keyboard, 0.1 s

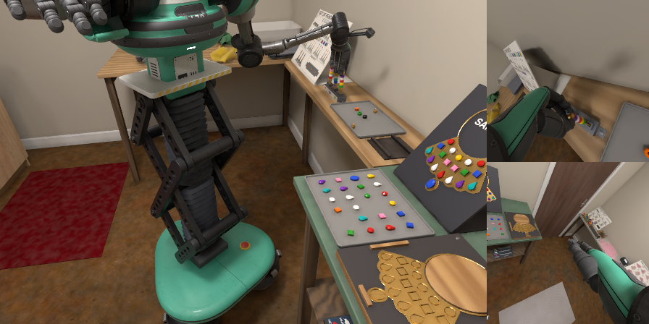R -225 71 418, 0 100 0, 70 0 -72, 30, tips 55 104 74, 27 143 97, 5 153 102, -18 145 97, -40 123 85. L 380 415 1269, -1 100 0, -41 -1 -91, 4, tips 15 -38 124, 22 -62 126, 4 -52 124, -13 -53 122, -27 -55 109. Base. Camera 1334, -2 55 84, 100 4 0

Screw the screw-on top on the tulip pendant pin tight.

R> x1 L> r1 e7 x4 index 0 1 0 middle 0 1 0
